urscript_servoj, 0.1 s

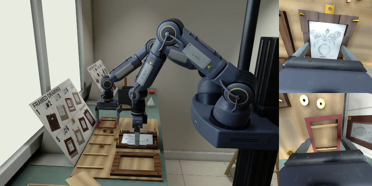R joints -11 74 -13 55 -9 54 103, 630 -123 30, 0 0 -100, 100 -2 0, 104. L joints -25 61 -13 99 -17 29 34, 453 58 31, 0 0 -100, 0 -100 0, 110. Torso joints 540. Base. Camera 422 1007 549, 3 -95 -30, -100 -3 2
servoj([-0.1839, 1.2947, -0.2267, 0.9570, -0.1573, 0.9409, 1.8004]) # right
rq_move(13) # right
servoj([-0.4431, 1.0593, -0.2254, 1.7252, -0.2903, 0.4993, 0.5888]) # left
rq_move(0) # left
set_torso([0.540])
set_base([0.000, 0.000, 0.0000])

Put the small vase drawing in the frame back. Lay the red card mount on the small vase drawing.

servoj([-0.2025, 1.2480, -0.2243, 0.9876, -0.1609, 0.9620, 1.7830]) # right
rq_move(19) # right
servoj([-0.4570, 0.9982, -0.2279, 1.7555, -0.2904, 0.5202, 0.5856]) # left
rq_move(12) # left
set_base([0.000, 0.000, -0.0005])
